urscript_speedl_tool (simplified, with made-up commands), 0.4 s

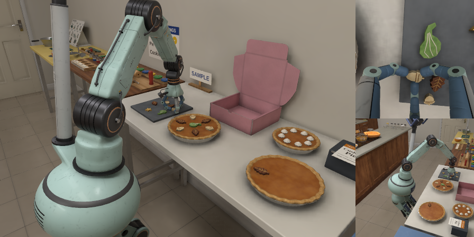R -22 552 1191, 1 100 1, -27 -1 96, 27, tips 0 -23 131, 18 10 131, -19 10 131. Base. Camera 564, 0 45 89, 100 1 0

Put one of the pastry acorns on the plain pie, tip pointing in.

speedl(in_tool([0.001, -0.001, -0.037, 0.00, 0.00, 0.00]), a=5)
rq_move(237)
set_thumb([0.000, 0.006, 0.002])
set_index([-0.003, -0.001, 0.002])
set_middle([0.002, -0.001, 0.003])
set_base([0.000, 0.000, 0.000])
